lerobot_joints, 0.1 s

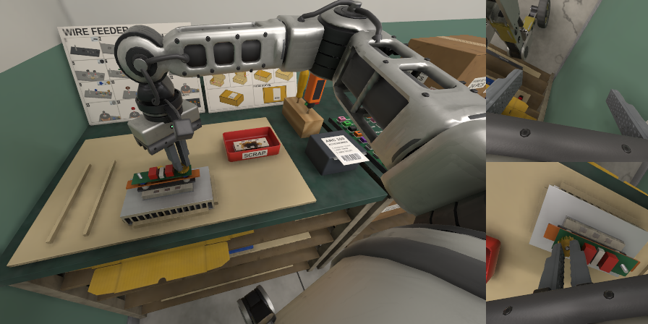R joints 101 27 -94 101 -80 89 -126, 420 -67 131, 0 0 -100, -34 94 0, 9. L joints 132 -2 47 142 33 79 29, 19 375 246, 0 0 -100, 0 100 0, 110. Torso joints 284. Base. Head -30 45. Camera 110 -41 410, 61 -36 -70, -51 -86 0
{"right_j1.pos": 101.4, "right_j2.pos": 26.7, "right_j3.pos": -94.2, "right_j4.pos": 100.8, "right_j5.pos": -80.0, "right_j6.pos": 88.9, "right_j7.pos": -126.3, "right_grip.pos": 9, "left_j1.pos": 131.5, "left_j2.pos": -1.9, "left_j3.pos": 47.0, "left_j4.pos": 142.1, "left_j5.pos": 32.9, "left_j6.pos": 78.6, "left_j7.pos": 29.0, "left_grip.pos": 100, "t1.pos": 283.7, "forward.pos": 0.0, "left.pos": 0.0, "turn_left.pos": 0.0, "pan.pos": -30.4, "tilt.pos": 44.7}

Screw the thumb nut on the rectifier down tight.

{"right_j1.pos": 102.1, "right_j2.pos": 26.6, "right_j3.pos": -95.9, "right_j4.pos": 100.8, "right_j5.pos": -79.5, "right_j6.pos": 87.4, "right_j7.pos": -95.6, "right_grip.pos": 9, "left_j1.pos": 131.4, "left_j2.pos": -2.0, "left_j3.pos": 47.0, "left_j4.pos": 142.0, "left_j5.pos": 32.9, "left_j6.pos": 78.7, "left_j7.pos": 29.1, "left_grip.pos": 100, "t1.pos": 283.3, "forward.pos": 0.0, "left.pos": 0.0, "turn_left.pos": 0.0, "pan.pos": -30.4, "tilt.pos": 44.7}
